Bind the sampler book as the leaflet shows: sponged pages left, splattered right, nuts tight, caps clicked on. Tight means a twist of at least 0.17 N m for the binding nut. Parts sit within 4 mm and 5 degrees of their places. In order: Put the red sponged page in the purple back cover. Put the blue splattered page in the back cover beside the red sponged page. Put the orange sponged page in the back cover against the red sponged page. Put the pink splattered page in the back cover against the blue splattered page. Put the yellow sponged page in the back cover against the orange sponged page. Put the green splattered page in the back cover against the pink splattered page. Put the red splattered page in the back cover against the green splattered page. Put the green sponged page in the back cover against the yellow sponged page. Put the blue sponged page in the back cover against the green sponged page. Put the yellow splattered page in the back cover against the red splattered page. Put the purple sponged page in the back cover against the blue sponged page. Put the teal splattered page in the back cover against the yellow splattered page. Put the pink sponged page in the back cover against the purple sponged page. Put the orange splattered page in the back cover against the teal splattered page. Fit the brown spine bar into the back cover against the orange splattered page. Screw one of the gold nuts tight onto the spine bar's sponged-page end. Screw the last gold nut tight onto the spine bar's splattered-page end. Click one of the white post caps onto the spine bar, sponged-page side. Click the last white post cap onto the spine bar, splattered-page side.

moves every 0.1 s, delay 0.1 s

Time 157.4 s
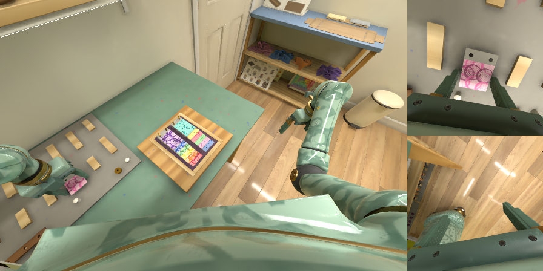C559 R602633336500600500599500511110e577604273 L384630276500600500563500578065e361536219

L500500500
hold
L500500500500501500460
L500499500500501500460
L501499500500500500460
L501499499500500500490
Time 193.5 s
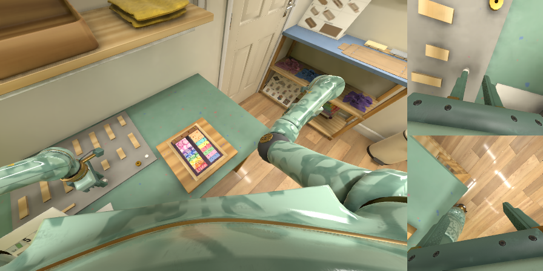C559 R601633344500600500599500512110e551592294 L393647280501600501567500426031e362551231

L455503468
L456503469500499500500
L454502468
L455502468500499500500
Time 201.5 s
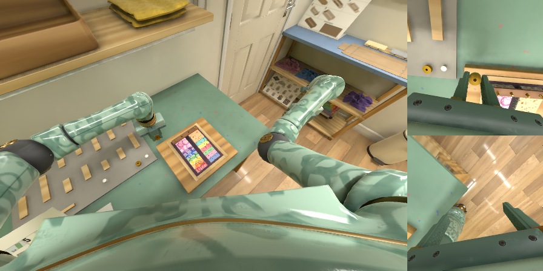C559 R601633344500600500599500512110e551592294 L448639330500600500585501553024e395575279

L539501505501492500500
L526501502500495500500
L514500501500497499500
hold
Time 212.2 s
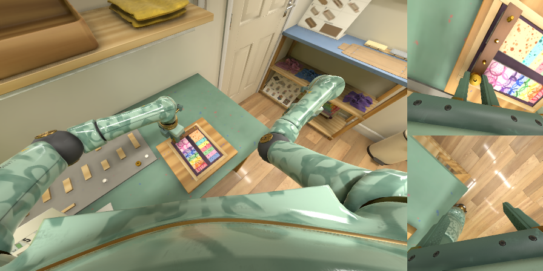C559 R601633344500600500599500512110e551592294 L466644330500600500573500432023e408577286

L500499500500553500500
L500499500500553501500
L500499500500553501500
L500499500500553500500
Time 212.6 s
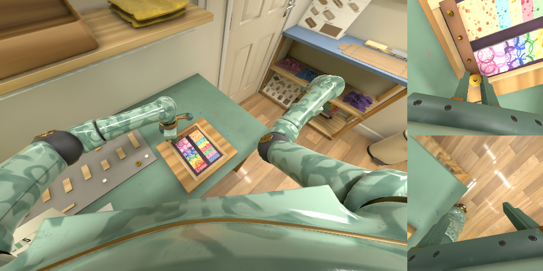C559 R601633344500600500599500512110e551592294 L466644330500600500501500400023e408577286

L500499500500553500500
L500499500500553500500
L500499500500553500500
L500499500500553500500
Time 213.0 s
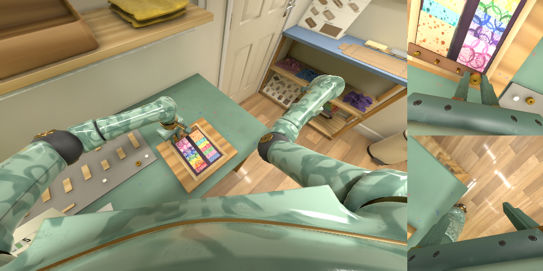C559 R601633344500600500599500512110e551592294 L466644330500600500436500423023e408577286

L500499500500553500500
L500499500500553501500
L500498500500553501500e502502499
L500499500499553500500
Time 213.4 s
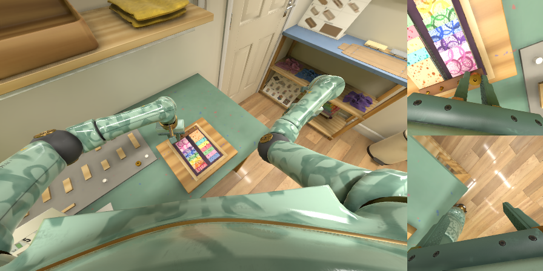C559 R601633344500600500599500512110e551592294 L466644330500600500400500503023e408577286

L500499500500553500500
L500499500500553500500
L500499500500551500500
L500499500500535500500
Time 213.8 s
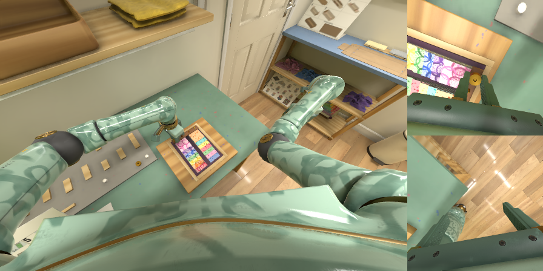C559 R601633344500600500599500512110e551593294 L466644330500600500433500575023e409578286

L500499500500514500500
hold
hold
L500499499500500500510
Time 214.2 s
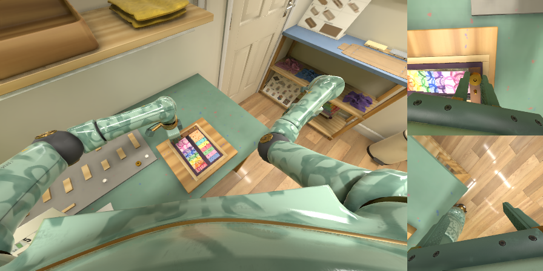C559 R601633344500600500599500512110e551593294 L466645330500600500460500592023e409578286

L500499499500500500508
hold
hold
L500500500500492500500
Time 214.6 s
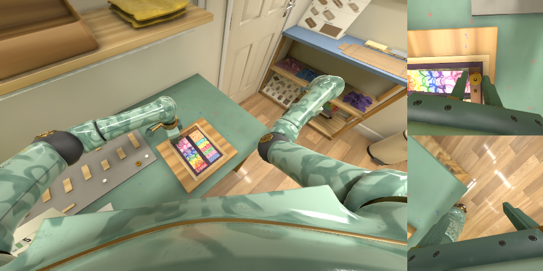C559 R601633344500600500599500512110e551593294 L466644330500600500460500592031e408577286

L500500500501471500500
L501499500501454500500
L500499499500448500500
L500500499500448500500
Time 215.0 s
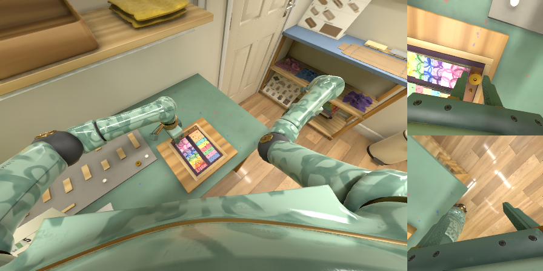C559 R601633344500600500599500512110e551593294 L466644330500600500428500569031e408578286

L500500500500447500500
L500500500500447500500
L500499500500447500500
L500499499500447500500
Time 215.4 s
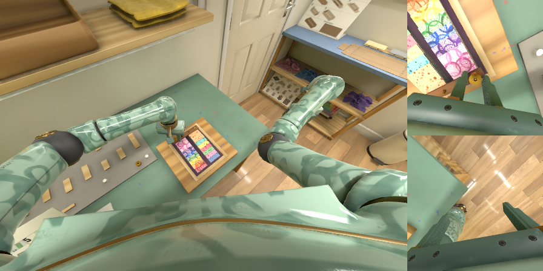C559 R601633344500600500599500512110e551593294 L466644330500600500400500496031e409578286

L500499499501448500500
L500500500501448500500
L500500500500448500500
L500500499500447500500
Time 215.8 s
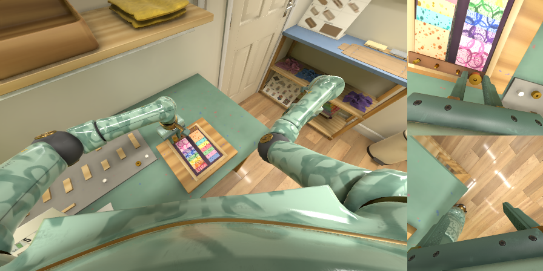C559 R601633344500600500599500512110e551593294 L466644330500600500434501425031e408578286

L500499499500447500500
L500499499500448500500
L500499500500447500500
L500500500500447500500
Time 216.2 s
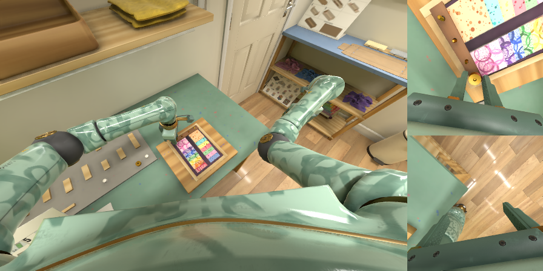C559 R601633344500600500599500512110e551593294 L466644330500600500508500400031e408578286

L500500500500447500500
L500500500500447500500
L500499499501447500500
L500499499501447500500
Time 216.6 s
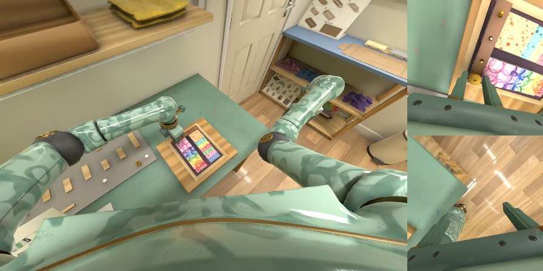C559 R601633344500600500599500512110e551593294 L466644330500600500570500429031e409578286

L500500499500447500500
L500500500500447500500
L500499500501448500500
L500499500501448500500
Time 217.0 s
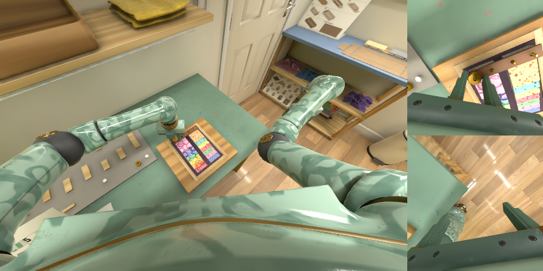C559 R601633344500600500599500512110e551593294 L466644330500600500599500512031e409578286

L500500499500447499500
L500500499500456499500
L500500500500476500500
L500499500
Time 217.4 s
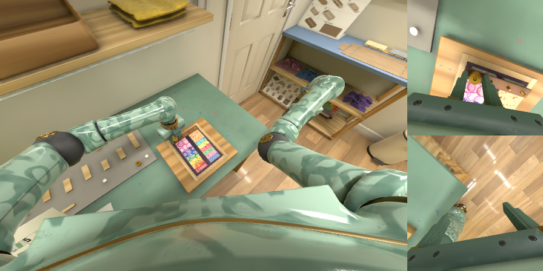C559 R601633344500600500599500512110e551593294 L466644330500600500564500577031e409578286

hold
hold
hold
L500500499500500500470
hold
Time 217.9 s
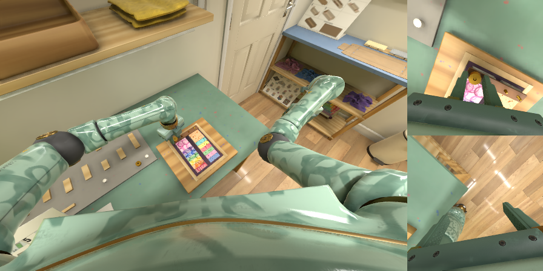C559 R601633344500600500599500512110e551593294 L466644330500600500560500580031e409578286

hold
L500501500
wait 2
L500501500500501500500
L500501500500518500500
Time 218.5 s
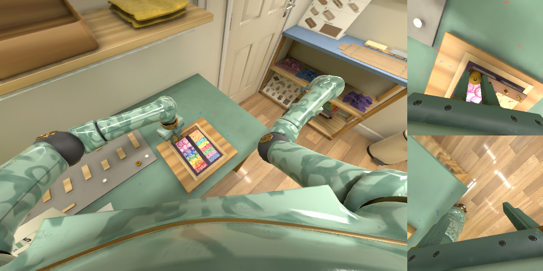C559 R601633344500600500599500512110e551593294 L466644330500600500560500580024e409578286

L500501500500539500500
L500501500500550500500
L500500500500553500500
L500500500500554500500
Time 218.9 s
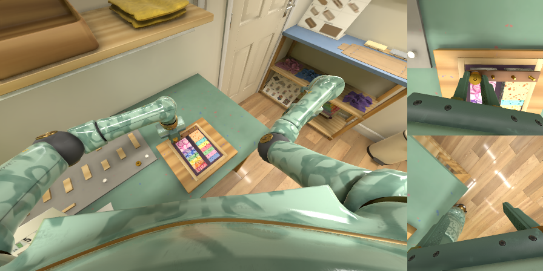C559 R601633344500600500599500512110e551593294 L466644330500600500594500535024e409578286

L500500500500553500500
L500500500500553500500
L501500500499552500500
L501500500499552500500
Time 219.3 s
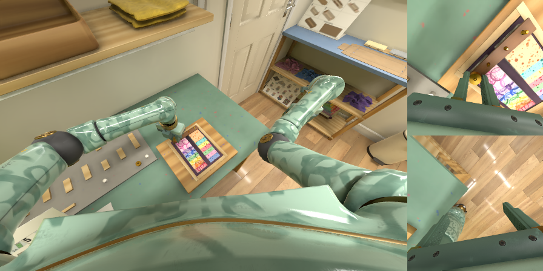C559 R601633344500600500599500512110e551593294 L466644330500600500590500456024e408578286

L501500500500553500500
L501500500500553500500
L501500500500552500500
L501500500500552500500
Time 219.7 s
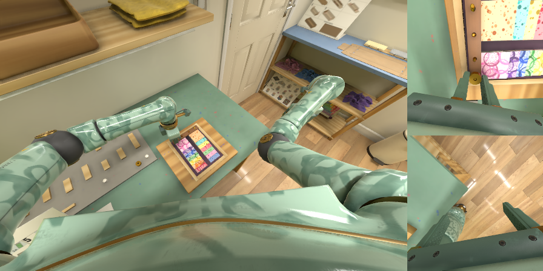C559 R601633344500600500599500512110e551593294 L466644330500600500530500405024e409577286

L501500500500553500500
L501500499499553500500
L501500499499552500500
L501500499500553500500
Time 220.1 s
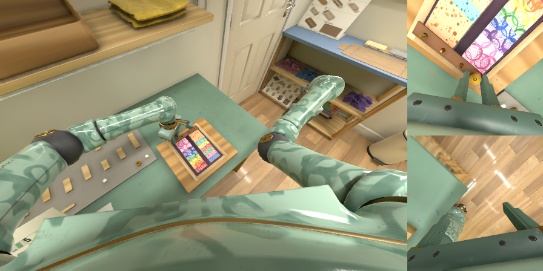C559 R601633344500600500599500512110e551593294 L466644330500600500453500412024e408577286

L501500499500553500500
L501500499499553500500
L501500499499553500500
L501500499500553500500
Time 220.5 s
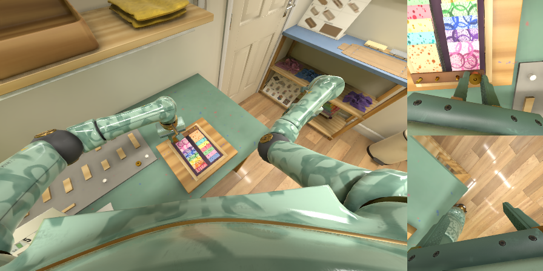C559 R601633344500600500599500512110e551593294 L466644330500600500404500473024e409577286

L501500499500553500500
L500500499500553500500
L500500499500553500500
L500500499500553500500
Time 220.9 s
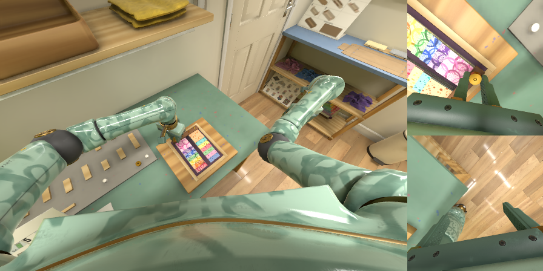C559 R601633344500600500599500512110e551593294 L466644330500600500414500551024e408577286

L500500499499551500500
L500500499499535501500
L500500499500513500500
hold
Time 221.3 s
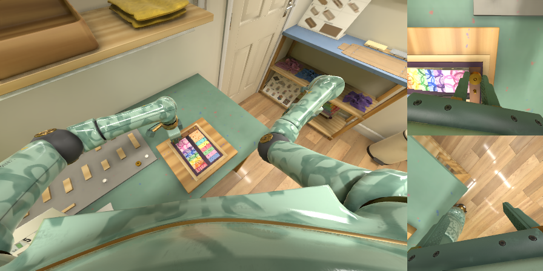C559 R601633344500600500599500512110e551593294 L466645330500600500458500591024e409577287

L500500499500500500500
L500500499500500500510
L500500499500500500507
hold
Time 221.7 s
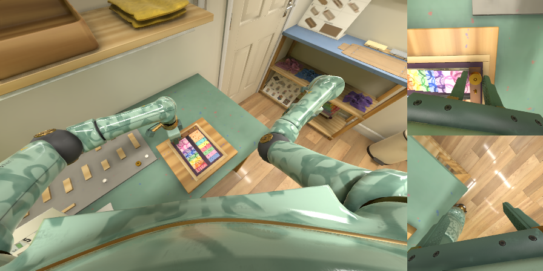C559 R601633344500600500599500512110e551593294 L466645330500600500459500591034e408577287

L500499500
L500499500500498500500
L500499500500482500500
L500499500500461500500e501504499
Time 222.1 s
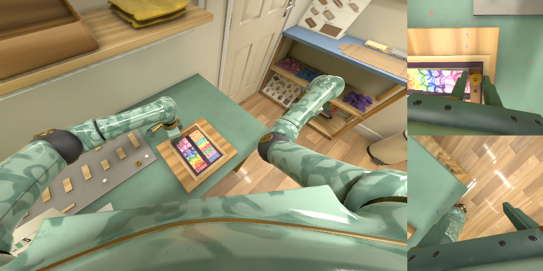C559 R601633344500600500599500512110e551593294 L466645330500600500454500589031e408577287

L500500500500450500500
L500500499501447500500
L500499500501447500500
L500500500500447500500
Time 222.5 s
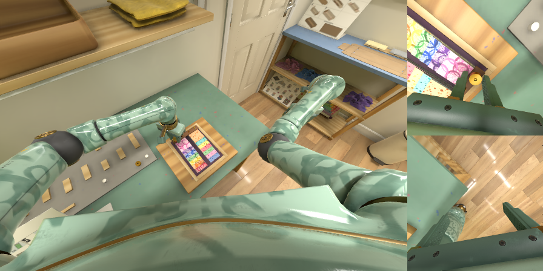C559 R601633344500600500599500512110e551592294 L466644330500600500410500543031e408578286

L500500500500447500500
L500499500500448500500
L500499499500447500500
L500499500501447500500
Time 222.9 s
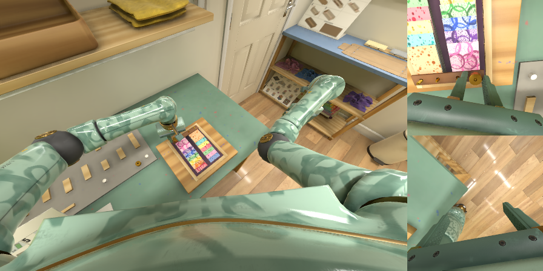C559 R601633344500600500599500512110e551592294 L466644330500600500410500456031e408578286

L500500500501447500500
L500500499500447500500
L500500499500448500500
L500499500500447500500
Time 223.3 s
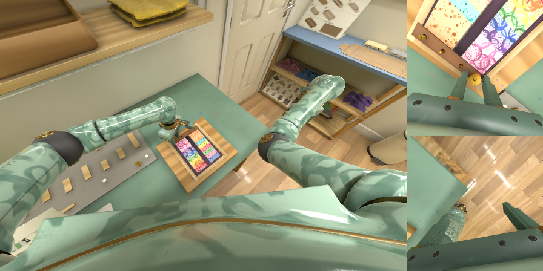C559 R601633344500600500599500512110e551592294 L466644330500600500470500404031e408578286

L500499500500448500500
L500499500500447500500
L500500499500447500500
L500500499501447500500
